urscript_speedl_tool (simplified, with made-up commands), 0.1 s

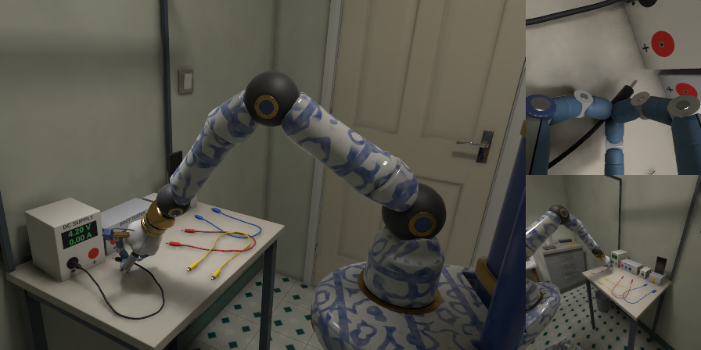R -321 527 814, -56 79 24, 0 -30 96, 2, tips 0 -10 132, 6 3 129, -8 6 132. Base. Camera 564, 2 33 94, 100 -5 0

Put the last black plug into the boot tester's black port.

speedl(in_tool([-0.050, 0.183, -0.037, -0.30, 0.52, 0.06]), a=5)
rq_move(255)
set_thumb([0.000, 0.000, 0.000])
set_index([0.000, 0.000, 0.000])
set_middle([0.000, 0.000, 0.000])
set_base([0.000, 0.000, 0.00])
